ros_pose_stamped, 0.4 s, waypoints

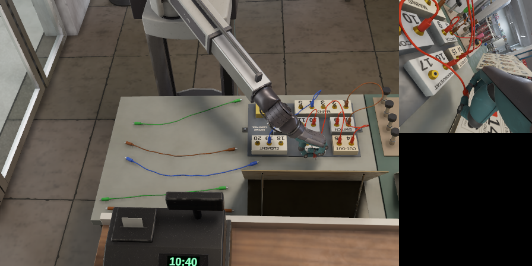R 627 567 48, 33 12 -94, -21 98 6, 0, tips 18 36 104, 19 58 104, 7 32 74, -8 28 67, -17 30 59. Base. Camera 1724 432 1484, -63 -15 -76, -13 99 -9
pose: {position: {x: 0.6269, y: 0.5675, z: 0.0479}, orientation: {x: -0.098, y: 0.979, z: 0.046, w: 0.172}}
gripper: {position: 0.0000}
thumb: {thumb_x: 0.0177, thumb_y: 0.0363, thumb_z: 0.1040}
index: {index_x: 0.0193, index_y: 0.0575, index_z: 0.1037}
middle: {middle_x: 0.0068, middle_y: 0.0316, middle_z: 0.0745}
ring: {ring_x: -0.0077, ring_y: 0.0280, ring_z: 0.0674}
little: {little_x: -0.0167, little_y: 0.0298, little_z: 0.0586}
base: {forward: 0.0000, left: 0.0000, turn_left: 0.000}

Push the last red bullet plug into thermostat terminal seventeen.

pose: {position: {x: 0.6176, y: 0.5640, z: 0.0860}, orientation: {x: 0.013, y: 0.994, z: 0.080, w: 0.075}}
gripper: {position: 0.0004}
thumb: {thumb_x: 0.0189, thumb_y: 0.0464, thumb_z: 0.0983}
index: {index_x: 0.0213, index_y: 0.0467, index_z: 0.0972}
middle: {middle_x: 0.0068, middle_y: 0.0316, middle_z: 0.0715}
ring: {ring_x: -0.0077, ring_y: 0.0280, ring_z: 0.0644}
little: {little_x: -0.0167, little_y: 0.0308, little_z: 0.0576}
base: {forward: 0.0001, left: -0.0001, turn_left: 0.000}
